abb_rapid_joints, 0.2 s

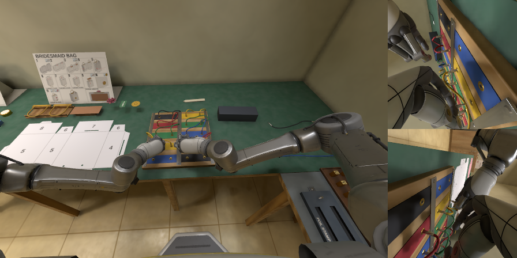R joints 59 45 -100 116 -32 -41 32, 552 16 82, 87 13 -48, -15 99 0, 20, tips 16 25 122, 17 76 124, 6 47 80, -11 44 71. L joints 44 59 -93 121 -35 -57 36, 562 172 58, 82 29 -48, -33 94 1, 0, tips 19 -45 122, 20 -61 123, 7 -48 68, -11 -47 60. Torso joints 734. Base. Head -2 49. Camera 133 -2 630, 66 -3 -75, -4 -100 0
T_ROB_R: MoveAbsJ [58.9,45.1,-100.3,116.5,-31.6,-41.0,31.6], vmax, fine, tool0;
T_ROB_R: g_MoveTo 19.7;
T_ROB_R: Set_thumb [15.5,25.2,122.1];
T_ROB_R: Set_index [17.2,75.7,123.7];
T_ROB_R: Set_middle [6.2,46.5,79.7];
T_ROB_R: Set_ring [-10.7,43.7,71.1];
T_ROB_L: MoveAbsJ [44.0,59.0,-93.4,121.3,-34.9,-56.8,35.8], vmax, fine, tool0;
T_ROB_L: g_MoveTo 0.0;
T_ROB_L: Set_thumb [18.7,-44.7,122.1];
T_ROB_L: Set_index [19.7,-60.6,123.1];
T_ROB_L: Set_middle [7.2,-48.3,68.0];
T_ROB_L: Set_ring [-10.8,-47.1,60.0];
Set_torso [733.7];
Set_base [0.0,0.0,0.0];
Set_head [-2.3,48.6];

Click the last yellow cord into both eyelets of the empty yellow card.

T_ROB_R: Set_thumb [15.9,25.0,122.2];
T_ROB_R: Set_index [17.4,75.2,123.6];
T_ROB_R: Set_middle [6.2,46.6,79.9];
T_ROB_R: Set_ring [-10.6,43.7,71.2];
T_ROB_L: MoveAbsJ [43.4,58.9,-93.4,121.0,-35.6,-56.7,36.1], vmax, fine, tool0;
T_ROB_L: Set_thumb [23.7,-53.7,118.1];
T_ROB_L: Set_index [21.1,-52.9,118.8];
T_ROB_L: Set_middle [7.2,-48.7,68.6];
T_ROB_L: Set_ring [-10.8,-46.6,60.4];
Set_base [-0.1,0.0,0.0];
